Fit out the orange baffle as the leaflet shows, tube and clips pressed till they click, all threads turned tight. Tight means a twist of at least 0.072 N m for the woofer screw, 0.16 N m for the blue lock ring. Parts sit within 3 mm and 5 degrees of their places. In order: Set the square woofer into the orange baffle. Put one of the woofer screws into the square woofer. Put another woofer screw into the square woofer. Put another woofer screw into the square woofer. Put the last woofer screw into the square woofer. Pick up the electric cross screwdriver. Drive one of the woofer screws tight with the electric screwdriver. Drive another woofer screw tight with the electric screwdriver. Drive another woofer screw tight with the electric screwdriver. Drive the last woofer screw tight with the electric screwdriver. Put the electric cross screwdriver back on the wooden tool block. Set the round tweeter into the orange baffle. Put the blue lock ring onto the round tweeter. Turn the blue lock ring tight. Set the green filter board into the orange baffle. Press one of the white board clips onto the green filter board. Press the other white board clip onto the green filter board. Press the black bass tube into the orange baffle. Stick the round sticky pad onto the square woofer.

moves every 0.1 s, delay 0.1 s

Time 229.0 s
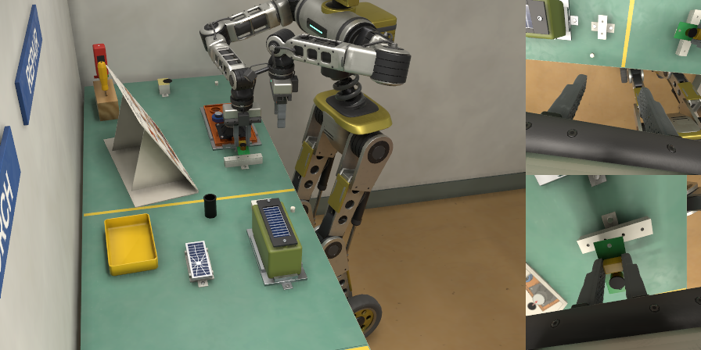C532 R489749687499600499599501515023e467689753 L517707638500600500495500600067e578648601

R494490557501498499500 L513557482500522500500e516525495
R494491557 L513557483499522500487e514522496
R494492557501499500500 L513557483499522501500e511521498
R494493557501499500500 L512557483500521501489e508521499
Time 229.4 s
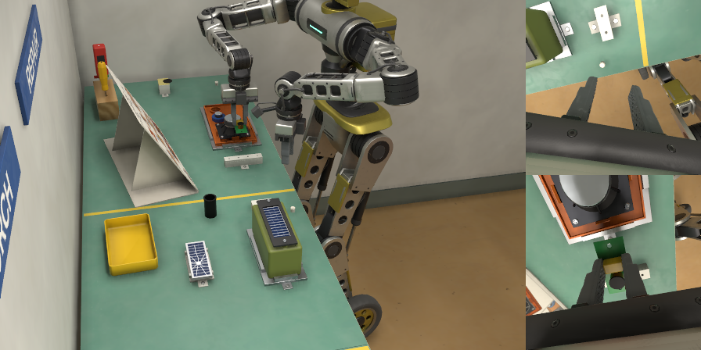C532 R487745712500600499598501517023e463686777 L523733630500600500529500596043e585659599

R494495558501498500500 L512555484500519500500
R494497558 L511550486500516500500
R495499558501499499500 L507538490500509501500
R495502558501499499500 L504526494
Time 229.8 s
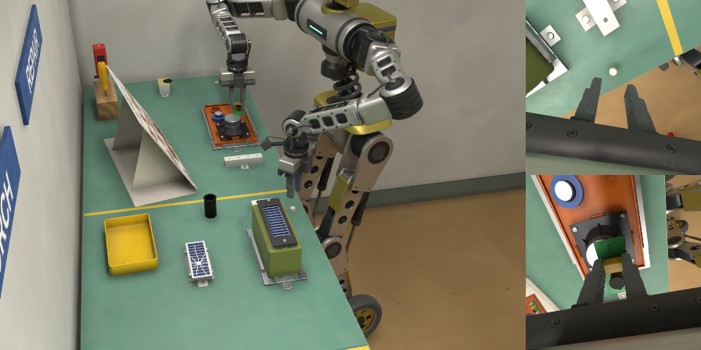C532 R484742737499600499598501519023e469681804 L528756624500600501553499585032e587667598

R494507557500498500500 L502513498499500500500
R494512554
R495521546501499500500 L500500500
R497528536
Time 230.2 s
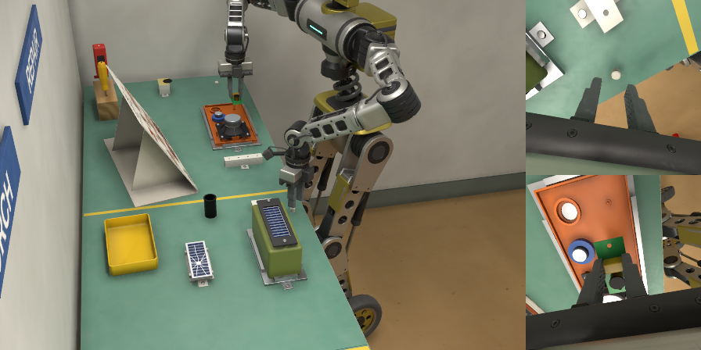C532 R482746761500600499598501521023e487675830 L529761623500600500554500584032e586669598

R498527521e512498508 Le504505500
R499521509500500500500e501500501
R500511502
R500503500
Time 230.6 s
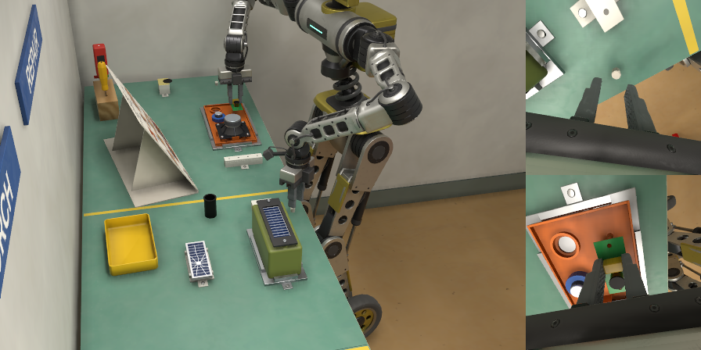C532 R481757769500600500598500522023e494674835 L529761623500600500554500584032e587670598

hold
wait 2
R500502500
R500503500
R500504500
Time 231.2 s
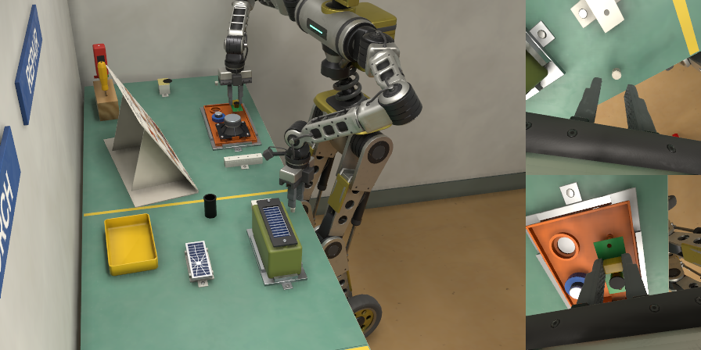C532 R481758769500600500598500522023e493674835 L529761623500600500554500584032e587671598

R500504500
R500505501
R500504501
R500503500
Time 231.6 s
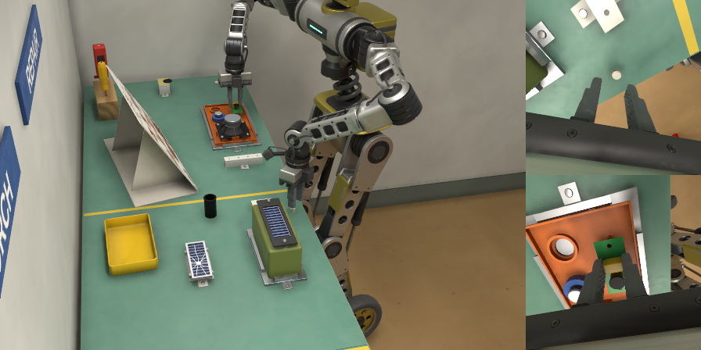C532 R481760769500600500598500522023e493675834 L529761623500600500554500584032e587670598

R500503499
R500503499
R500502500
R500502500
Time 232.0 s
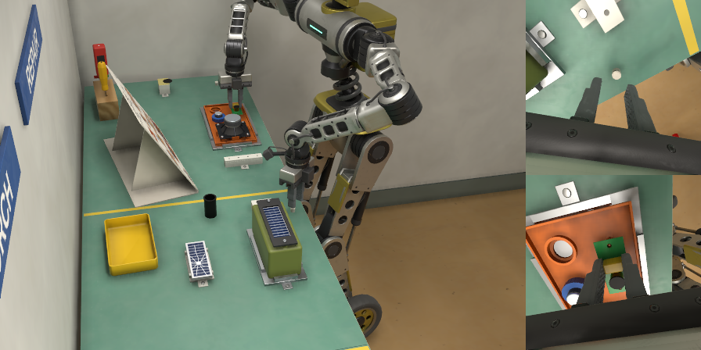C532 R481761769500600500598500522023e492675834 L529761623500600500554500584032e587670598

R500503500
R500504500
R500504500
R500503500
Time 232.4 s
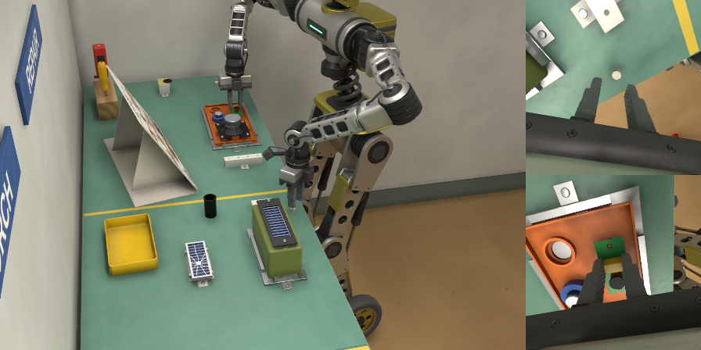C532 R481762769500600500598500522023e492676833 L529761623500600500554500584032e587670598

R500503500
R500504500
R500500500
hold
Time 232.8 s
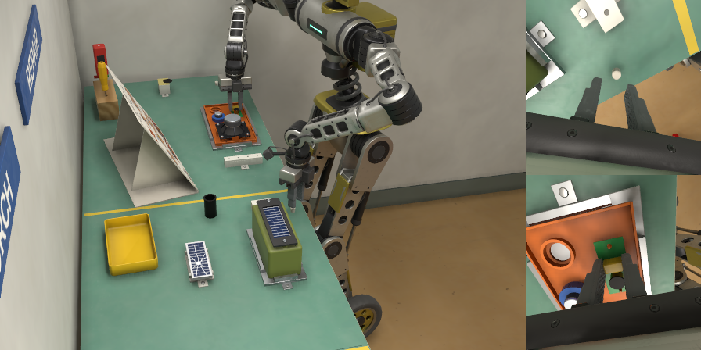C532 R481763769500600500598500522023e492676833 L529761623500600500554500584032e586670598

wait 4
L499501500
L497507503
L495515506
L496518504
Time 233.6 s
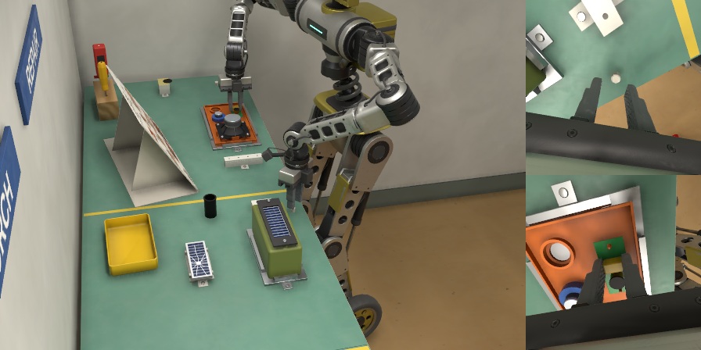C532 R481763769500600500598500522023e492676833 L528763623500600500554500584032e585671598

L497516502
L499510501
hold
hold
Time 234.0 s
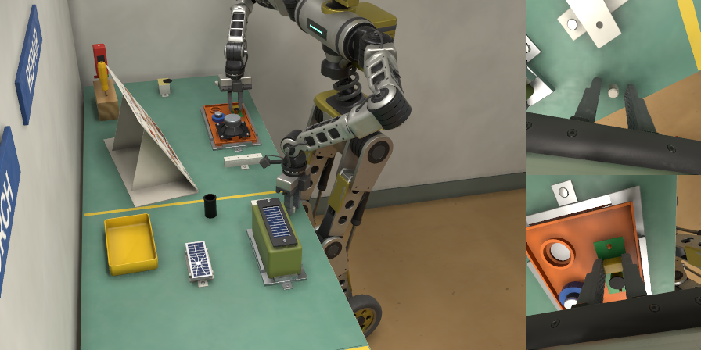C532 R481763769500600500598500522023e492676833 L527769624500600500554500584032e580673598

L500500500500500500469
hold
hold
hold
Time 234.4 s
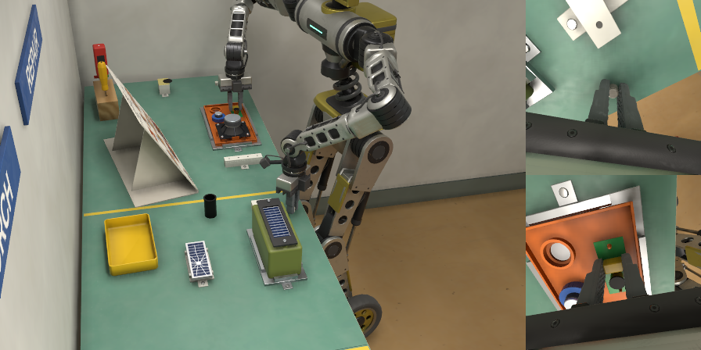C532 R481763769500600500598500522023e492676833 L527769624500600500554500584012e580673598

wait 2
R500500500500500500510
R500499500 L500499500
R500491500 L500494501
R498482500 L500489504
R487480498 L502486513
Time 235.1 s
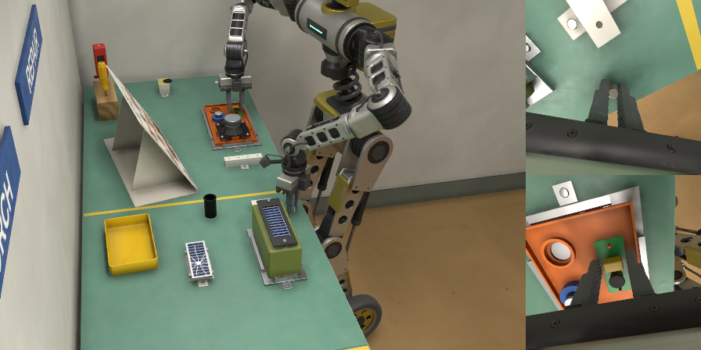C532 R481762769500600500598500522033e492676834 L527768625500600500554500584012e581673598

R474483495500499500500 L503486523
R460488492 L502488529
R449493490 L502490531
R444497489500499500500 L503492526e489498500
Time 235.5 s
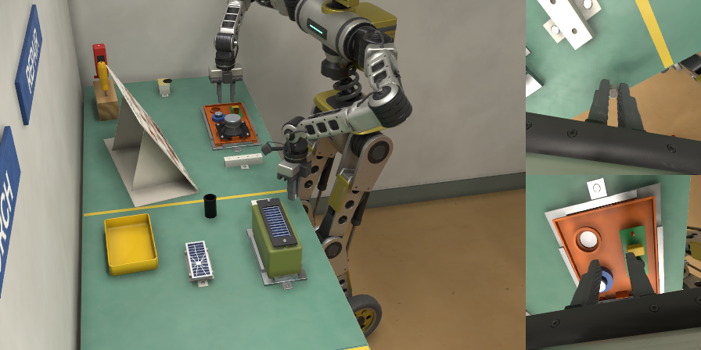C532 R471754767500600500597500523033e490675832 L528762633500600500554500584012e580672598

R444499489500499500497 L502495518e489498501
R444499488 L501498509
R444500489500499501500
R447501490e477502470
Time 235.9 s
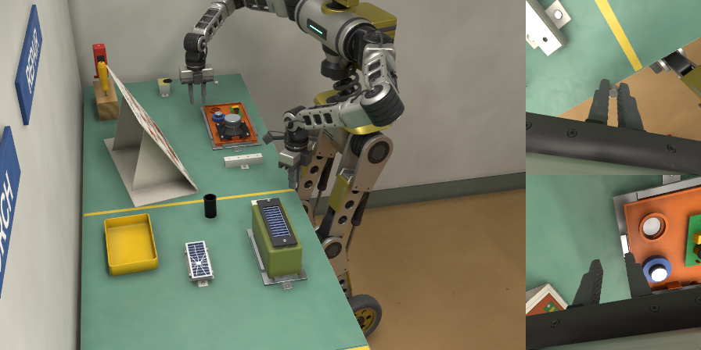C532 R446753763501600500597499524030e480677822 L529760642500600500554500584012e576672599

R452501491
R463500493
R477501496
R488500498
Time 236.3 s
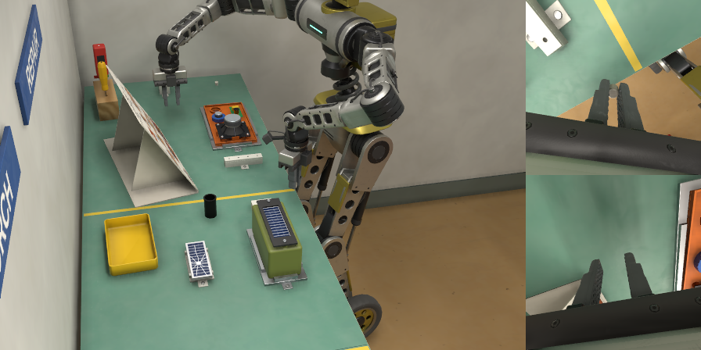C532 R425754759500600500597500525030e471679810 L529760642500600500554500584012e576672599

R496500499500500500500
hold
hold
B500500499
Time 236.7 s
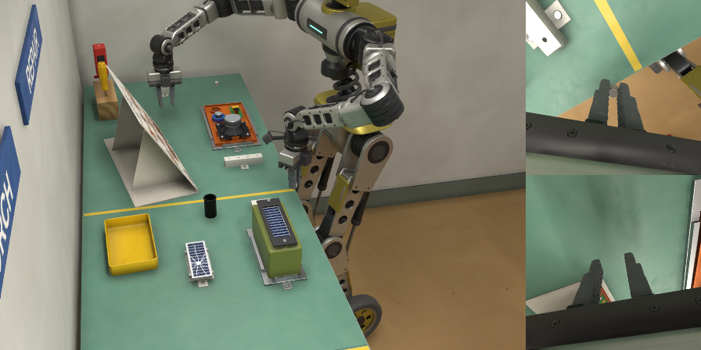C532 R422754758500600500597500525030e470679808 L529760642500600500554500584012e576672599

B500500493
B500500480
R500500501 B500500466
R500500502 B500500453
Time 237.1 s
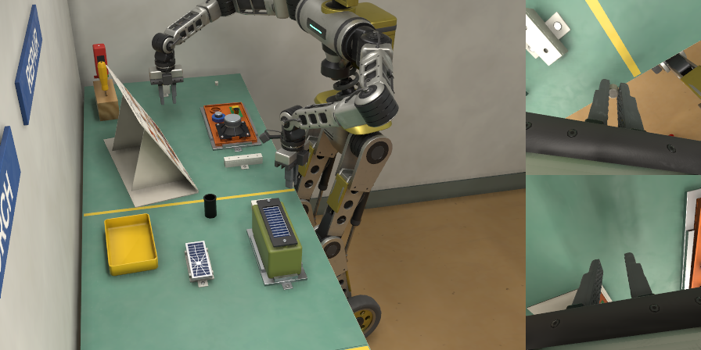C532 R424754764500600500598500521030e472679811 L525760643500600500557500582012e572672599

L499499501 B500500443
B500500435
R501500500 B500500430
B500500428
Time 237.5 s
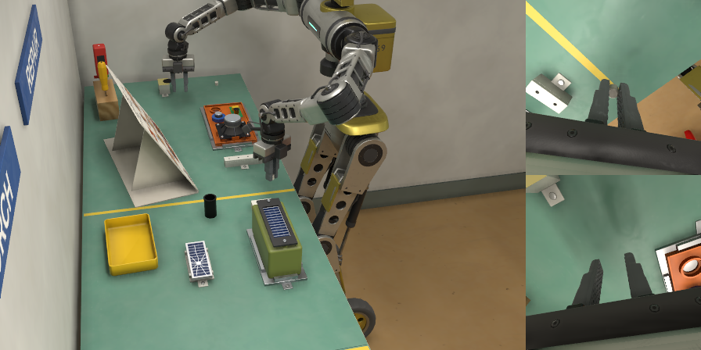C532 R433754790500600500600500503030e488679826 L510760653500600500571500570012e550672600

B500500429
R500500500 B500500432
B500500438
B500500448
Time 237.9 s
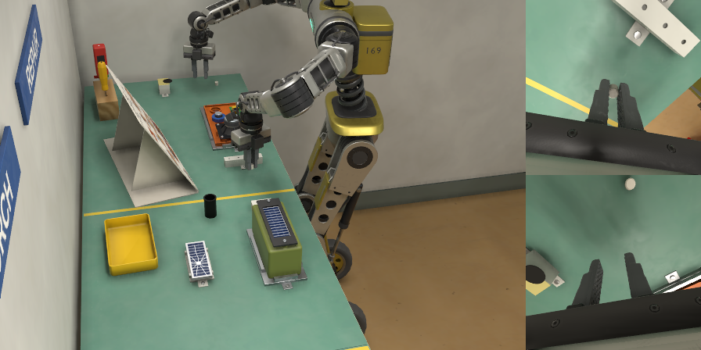C532 R449754818500600500598500481030e511679842 L496760668500600500585500553012e523672608

B500500459
R499500499 B500500472
B500500486
R499500498 L501501499
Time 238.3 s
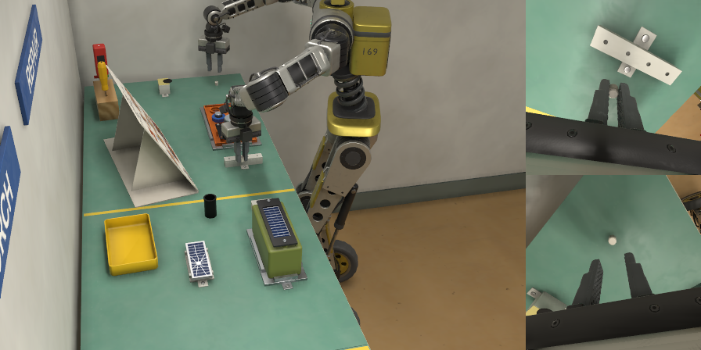C532 R460754831500600499595500470030e527679849 L489759677500600500590500543012e507672615

hold
L500500499
R500500501
hold
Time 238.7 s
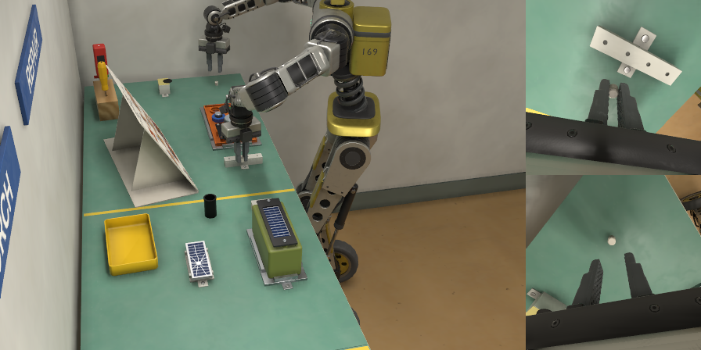C532 R460754831500600500595500470030e527679849 L489760676500600500590500543012e507672615

L500500500
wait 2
R500508501 L502491504500501500500
R500515501 L506483510500502500500
R500518501 L513480523500502500500
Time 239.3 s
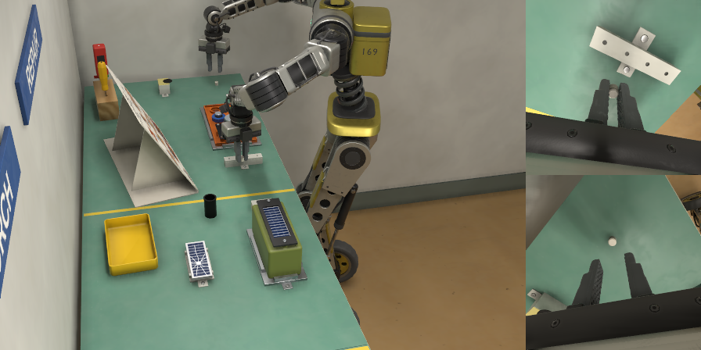C532 R460755831500600500595500470030e527680849 L490758677500600500590500543012e507671615

R500516501 L519481536500503500500
R500510501 L522486546500504500500
L523492552500505499500e457503549
L519496555500505499500e458506558
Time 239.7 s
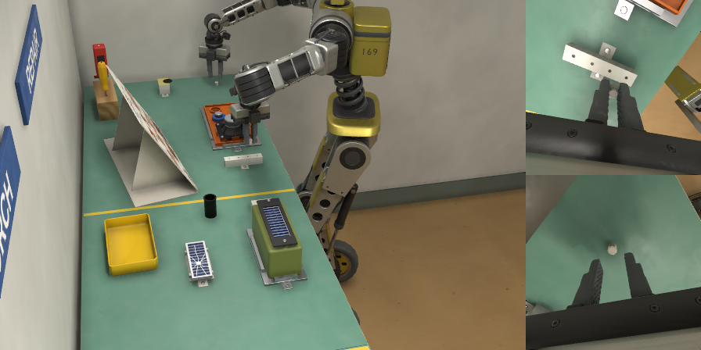C532 R460761832500600500595500470030e526682848 L497750692499600500592501539012e497671624

L514499556500504500500e464507562
L506502557501504500500
L498503558501505500500
L489503557501505500500
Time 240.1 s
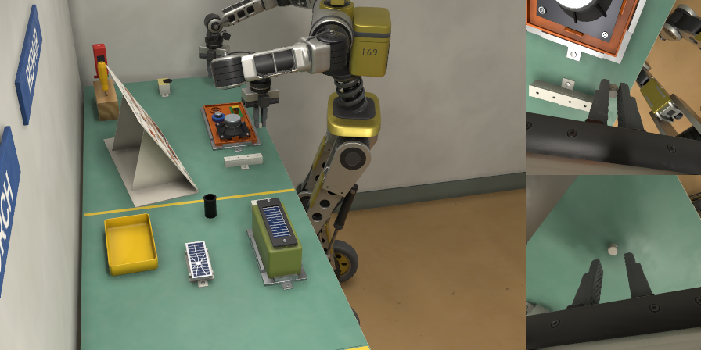C532 R460761832500600500595500470030e526682848 L503750716500600499595500532012e481674651

L482504555501504500500
L475506552501504500500
L471508549500505500500
L470509544501504501500
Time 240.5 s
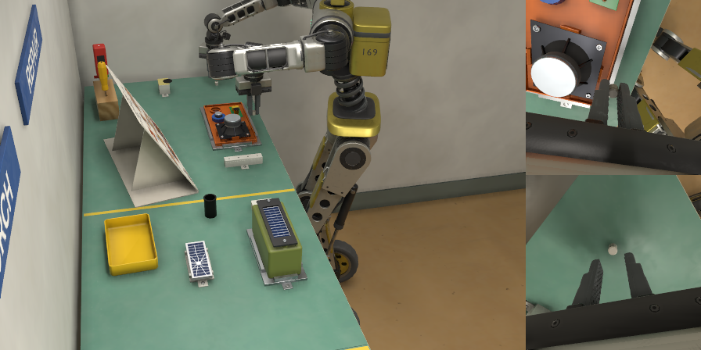C532 R460761832500600500595500470030e526682848 L495752743501600499597500525012e478678679

L472510537501503501500e504504531
L478512525
L485512514
L492509506
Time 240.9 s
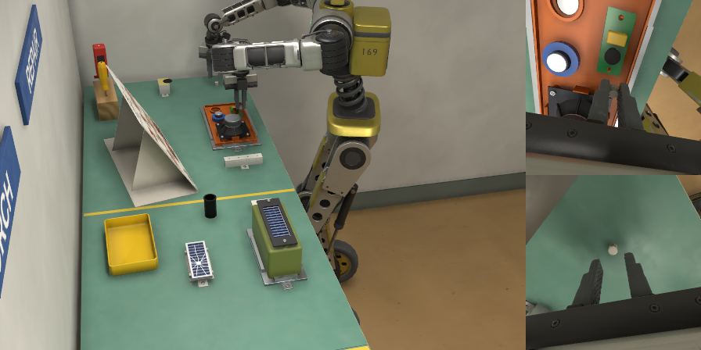C532 R460761832500600500595500470030e526682848 L486756757501600499598500522012e480680688

hold
hold
hold
hold
hold
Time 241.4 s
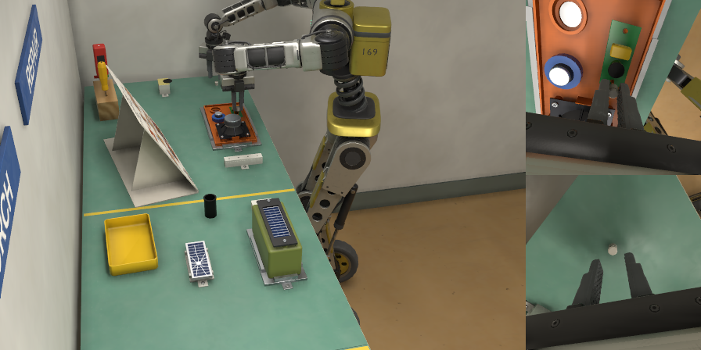C532 R460761832500600500595500470030e526682848 L484758759500600500598500522012e480682690

L500502500
L500503500
L500504500
L499504499
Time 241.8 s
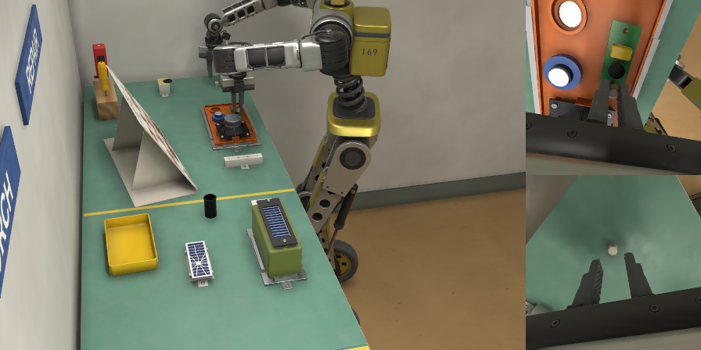C532 R460761832500600500595500470030e526682848 L484759759500600500598500522012e480682690

L500504499
L500504500
L500504500
L500503500
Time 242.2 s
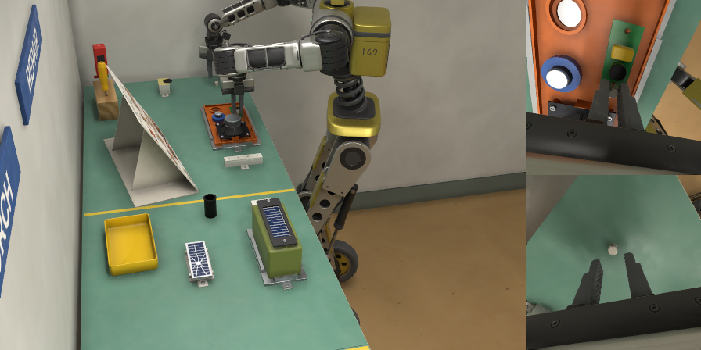C532 R460761832500600500595500470030e526682848 L484761758500600500598500522012e481683690

L500502500
L500502500
L500503500
L500504500
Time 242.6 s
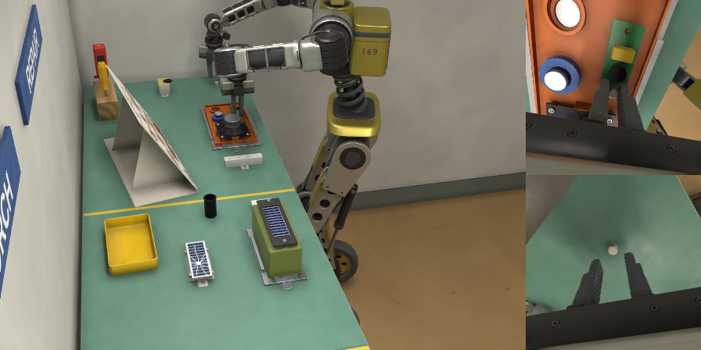C532 R460761832500600500595500470030e526682848 L484762758500600500598500522012e481684690

L500504500
L500503500
L500503500
L500504500
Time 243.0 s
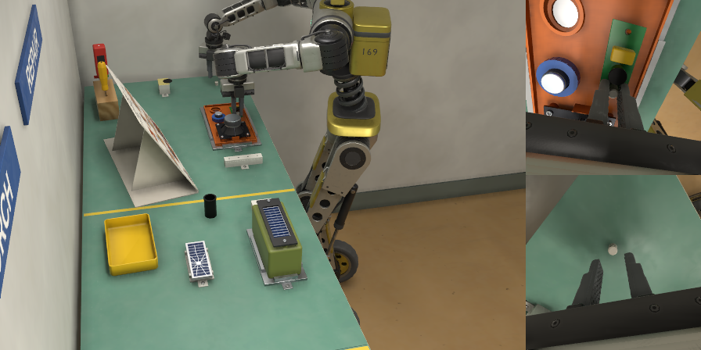C532 R460761832500600500595500470030e526682848 L484763758500600500598500522012e481685690

L500500500
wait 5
L500502500
L500503500
L500505500
L500506500
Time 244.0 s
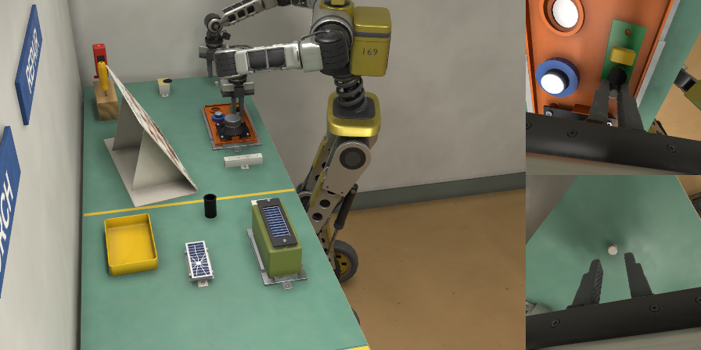C532 R460761832500600500595500470030e526682848 L484763759500600500598500522012e481685690

L500508500
L500509500
L500510500
L500511499
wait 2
L500507499
L500503499
